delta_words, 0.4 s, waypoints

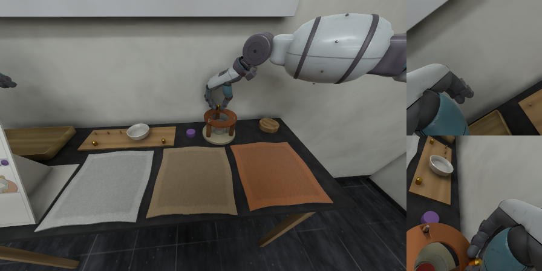R 65 302 528, 4 99 10, -92 0 38, 15, tips 21 41 151, 29 73 152, 5 81 155. L -597 155 347, 0 100 0, 9 0 -100, 119, tips 21 13 152, 30 -130 154, 6 -130 154. Base. Head -5 42. Camera 415, 0 67 74, 100 0 0

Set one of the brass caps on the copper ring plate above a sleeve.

R right 1 up 1 away 1 tipaway 0 open 19t500491503i501514503m500500500 L down 1 away 1 tipaway 0 B500500500
